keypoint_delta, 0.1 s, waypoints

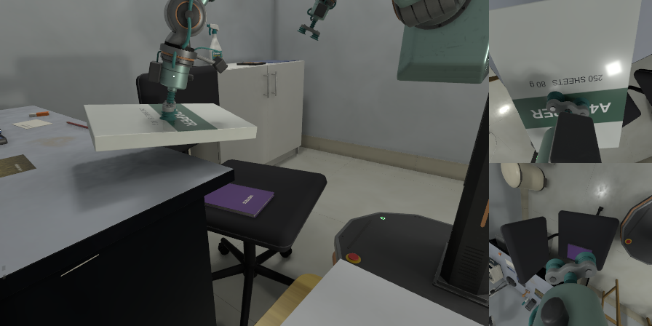R 214 -24 1072, -43 90 5, 90 43 -11, 40. L -162 127 592, -29 96 -1, -15 -3 99, 0. Camera 926, -1 37 93, 100 3 0

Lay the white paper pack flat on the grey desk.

R499499501503502499503501499 L466501462499500494504500495
